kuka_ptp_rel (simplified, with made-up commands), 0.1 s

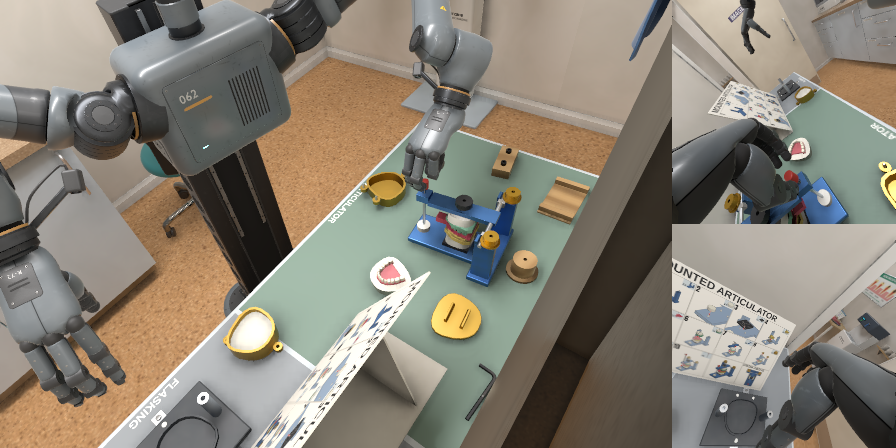R joints 45 131 -40 114 -67 53 -158, 469 -379 309, -1 0 -100, 98 -17 -1, 96, tips 17 -13 122, 29 106 123, 6 107 125, -18 107 121. L joints 100 102 -100 130 131 -45 -47, 455 206 172, 2 -6 -100, -25 97 -6, 28, tips 16 -25 123, 26 -69 125, 6 -69 125, -13 -40 66. Torso joints 662. Base. Camera 888 -260 766, -57 34 -75, 63 77 -14

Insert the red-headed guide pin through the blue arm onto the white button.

R: PTP_REL {A1 -0.04, A2 -0.03, A3 0.15, A4 0.04, A5 -0.08, A6 0.08, A7 0.13}
L: PTP_REL {A1 0.59, A2 2.42, A3 1.10, A4 -0.49, A5 1.78, A6 -3.07, A7 -1.40}
L: GRIP(56.1)
L: SET_thumb({thumb_x 0.0, thumb_y 3.4, thumb_z 0.0})
L: SET_index({index_x 0.2, index_y -3.5, index_z 0.0})
L: SET_middle({middle_x 0.0, middle_y -4.0, middle_z 0.0})
